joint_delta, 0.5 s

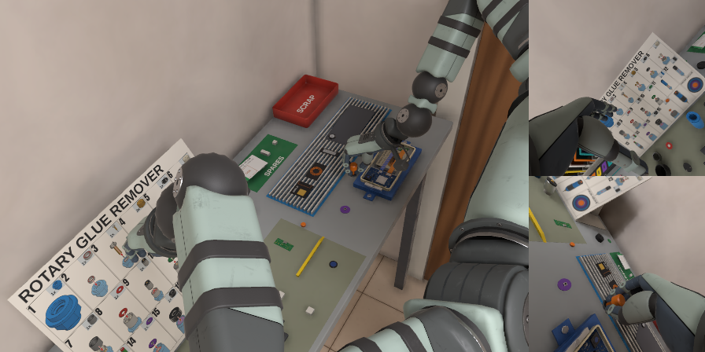R joints 116 49 14 131 -6 46 -65, 418 -223 63, 11 0 -99, 97 23 11, 0, tips 12 35 104, 21 49 106, 5 42 104, -8 36 47. L joints 147 62 56 121 72 0 -34, 468 293 323, 0 0 -100, -100 0 0, 81, tips 13 10 103, 18 -89 104, 3 -89 105, -11 -90 102. Torso joints 820. Base. Camera 90 513 879, 45 -54 -71, -83 -54 -11

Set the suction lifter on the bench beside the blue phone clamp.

R298526536566224576146500t501508497i498493498m499498499r500500500 L500499501499500499500500 B500500500
